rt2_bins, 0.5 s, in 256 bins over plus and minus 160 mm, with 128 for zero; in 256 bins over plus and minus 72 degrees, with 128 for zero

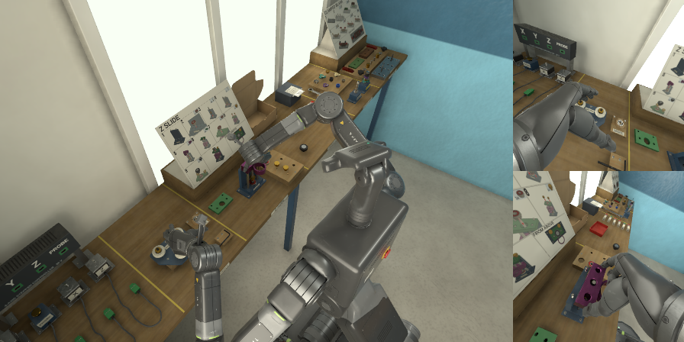R 517 -95 175, 31 4 -95, 12 -99 -1, 62, tips 15 -4 124, 15 102 125, 7 45 63, -10 43 56, -22 41 51. L 441 303 214, 49 -59 -64, -77 -64 0, 96, tips 15 12 123, 21 -106 124, 4 -106 125, -13 -107 122, -28 -104 102. Base. Camera -135 555 1145, 47 -48 -74, -73 -68 -2

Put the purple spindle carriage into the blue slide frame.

0 128 128 123 128 128 128 131 128 128 128 128 128 128 128 128 128 128 128 128 128 128 128 127 128 128 128 128 128 0 128 128 128 128 128 128 128 128 128 128 128 128 128 128 128 128 128 128
